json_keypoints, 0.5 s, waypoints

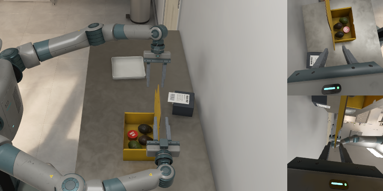R 785 -112 283, -1 100 7, -100 -1 2, 36. L 776 179 226, -1 -38 -93, -100 -2 2, 61. Base. Camera 657 -1040 1316, 4 72 -69, 100 -1 4
{"right": {"points": [786.2, -232.1, 274.1, 813.2, -112.1, 282.1, 757.3, -112.6, 283.0]}, "left": {"points": [777.7, 224.4, 337.6, 735.5, 178.4, 227.3, 816.6, 179.7, 225.7]}, "base": [0.0, 0.0, 0.000]}

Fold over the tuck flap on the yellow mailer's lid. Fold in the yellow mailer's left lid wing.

{"right": {"points": [785.5, -205.9, 276.2, 812.6, -85.9, 283.9, 756.7, -86.4, 284.7]}, "left": {"points": [782.0, 213.1, 309.1, 740.2, 167.8, 198.5, 821.4, 168.3, 197.4]}, "base": [-0.1, 0.0, 0.000]}
